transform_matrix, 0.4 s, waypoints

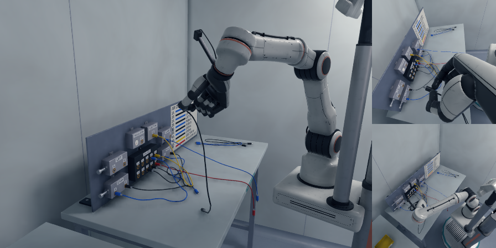R 365 535 1270, 62 35 -71, 21 -94 -28, 0, tips 25 52 154, 26 77 157, 10 64 89, -15 61 80, -32 59 72. Base. Camera -225 1230 1471, 62 -74 -26, -77 -64 1
matrix: 0.759 0.212 0.616 0.365 -0.022 -0.936 0.350 0.535 0.651 -0.279 -0.706 1.270; gripper: 0.000; thumb: 0.025 0.052 0.154; index: 0.026 0.077 0.157; middle: 0.010 0.064 0.089; ring: -0.015 0.061 0.080; little: -0.032 0.059 0.072
base: 0.000 0.000 0.000

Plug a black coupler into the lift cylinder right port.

matrix: 0.797 0.279 0.536 0.348 0.031 -0.905 0.424 0.606 0.604 -0.321 -0.730 1.179; thumb: 0.030 0.070 0.145; index: 0.030 0.062 0.147; ring: -0.015 0.061 0.079; little: -0.031 0.059 0.072
